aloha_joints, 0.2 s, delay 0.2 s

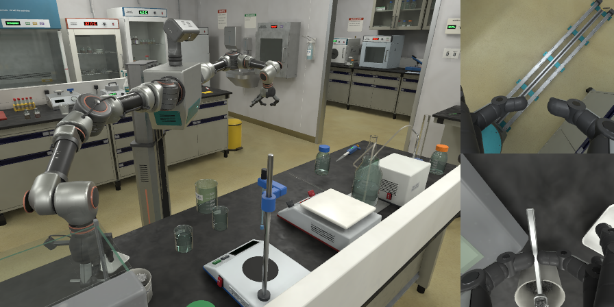R joints 78 111 -118 44 -57 68 -1, 73 -908 72, -1 0 -100, -27 96 1, 2, tips 0 -12 129, 23 78 145, 0 7 130, -23 79 145. L joints 113 63 -113 107 -104 101 34, 492 453 216, 5 46 -88, 100 -10 0, 22, tips 0 21 129, 23 -98 133, 0 -19 131, -23 -103 129. Torso joints 691. Base. Camera 484 -1472 653, -11 92 -37, 99 12 0
[1.966, 1.107, -1.968, 1.866, -1.816, 1.761, 0.601, 0.18, 0.000, 0.021, 0.129, 0.023, -0.098, 0.133, 0.000, -0.019, 0.131, -0.023, -0.103, 0.129, 1.369, 1.945, -2.067, 0.769, -0.997, 1.180, -0.013, 0.02, 0.000, -0.012, 0.129, 0.023, 0.078, 0.145, 0.000, 0.007, 0.130, -0.023, 0.079, 0.145, 0.691, 0.000, 0.000, 0.000]

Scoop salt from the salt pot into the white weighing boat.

[1.966, 1.109, -1.969, 1.866, -1.817, 1.761, 0.600, 0.17, 0.000, 0.022, 0.129, 0.023, -0.102, 0.129, 0.000, -0.019, 0.131, -0.023, -0.102, 0.129, 1.530, 2.034, -2.156, 0.724, -0.852, 1.225, -0.192, 0.00, 0.000, -0.006, 0.125, 0.023, 0.079, 0.145, 0.000, -0.002, 0.125, -0.023, 0.079, 0.145, 0.692, 0.000, 0.000, 0.000]
